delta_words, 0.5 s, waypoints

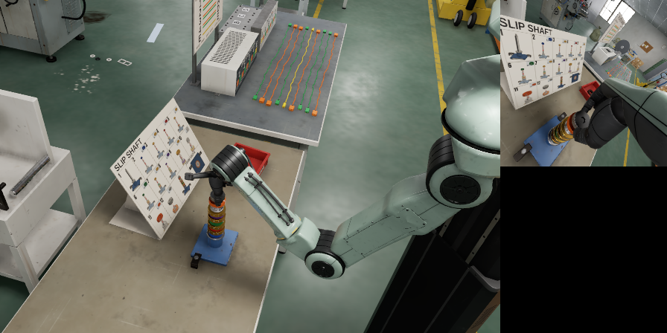R -18 928 922, 0 100 0, -6 0 100, 20, tips 18 29 148, 21 82 150, 8 54 76, -13 51 67. Base. Camera 1967, 5 66 75, 100 -8 0

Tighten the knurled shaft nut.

R left 1 up 1 ccw 1 open 3t500498500i500503500m500500500r500499501
